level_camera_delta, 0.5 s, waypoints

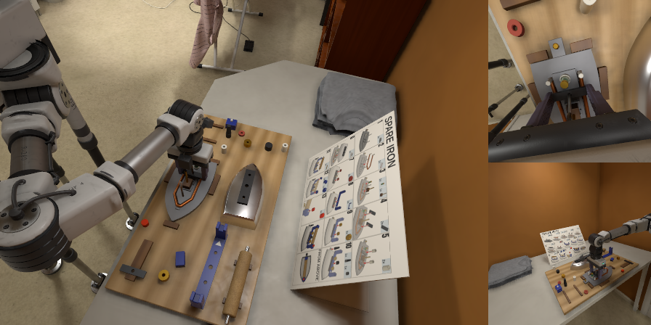R -96 704 479, 0 100 -1, 96 0 -28, 61. Base. Camera 752, 6 80 60, 100 -7 0

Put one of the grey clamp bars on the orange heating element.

R500501500500500500515
